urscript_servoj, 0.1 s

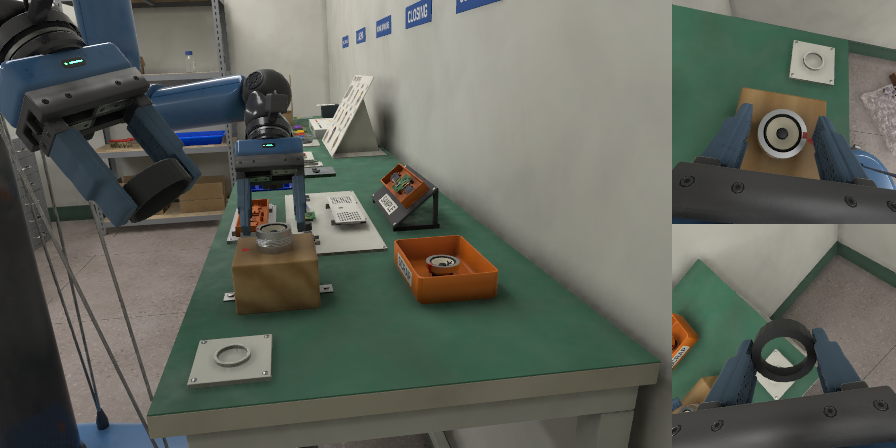R joints -14 5 112 0 -78 -165, 579 -96 217, 62 15 -77, 4 -99 -16, 56. L joints 8 -7 103 39 -73 118, 492 140 108, 45 -54 -71, -77 -64 0, 62. Torso joints 768. Camera 916 -328 305, -54 78 -31, 83 56 -4
servoj([-0.2360, 0.0928, 1.9583, 0.0003, -1.3532, -2.8884]) # right
rq_move(102) # right
servoj([0.1428, -0.1174, 1.8033, 0.6752, -1.2827, 2.0559]) # left
rq_move(86) # left
set_torso([0.768])

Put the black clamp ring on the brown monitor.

servoj([-0.2463, 0.0974, 1.9538, -0.0064, -1.3645, -2.8904]) # right
rq_move(141) # right
servoj([0.1429, -0.1168, 1.8176, 0.6725, -1.2945, 2.0652]) # left
